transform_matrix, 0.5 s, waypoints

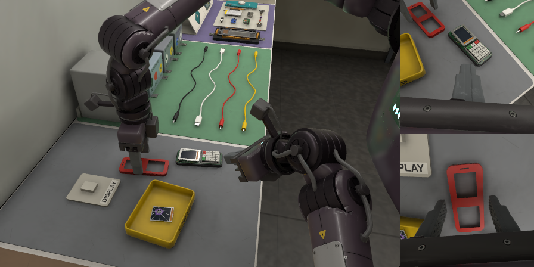R 523 -232 31, -1 0 -100, -4 -100 0, 58. L 322 -186 87, 53 -55 -64, -72 -69 0, 0. Base. Camera 376 280 544, 2 -76 -65, -100 -4 1
right matrix: 0.999 -0.044 -0.006 0.523 -0.044 -0.999 0.002 -0.232 -0.006 -0.002 -1.000 0.031; gripper: 0.058
left matrix: 0.442 -0.724 0.529 0.322 -0.466 -0.690 -0.554 -0.186 0.766 -0.001 -0.642 0.087; gripper: 0.000
base: 0.000 0.000 0.000

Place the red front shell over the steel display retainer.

right matrix: 0.999 -0.033 0.000 0.522 -0.033 -0.999 0.004 -0.233 0.000 -0.004 -1.000 0.013
left matrix: 0.439 -0.728 0.527 0.322 -0.468 -0.686 -0.557 -0.186 0.767 -0.002 -0.642 0.087
